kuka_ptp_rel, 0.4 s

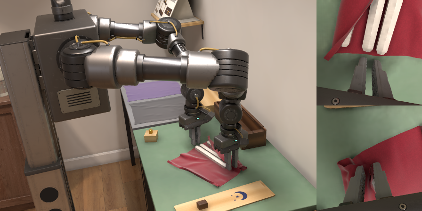R joints 87 28 -120 96 -59 -6 55, 502 -233 26, 0 0 -100, -98 -21 0, 15. L joints 83 -6 -116 85 -64 -4 106, 452 -17 23, 0 0 -100, -97 -25 0, 11. Torso joints 784. Base. Camera 41 -1227 749, 20 89 -40, 96 -27 -10

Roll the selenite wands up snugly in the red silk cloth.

R: PTP_REL {A1 -0.76, A2 -0.07, A3 -0.11, A4 -0.70, A5 0.47, A6 -0.34, A7 -0.57}
L: PTP_REL {A1 -0.43, A2 0.00, A3 -0.19, A4 -0.35, A5 0.21, A6 -0.25, A7 -0.30}
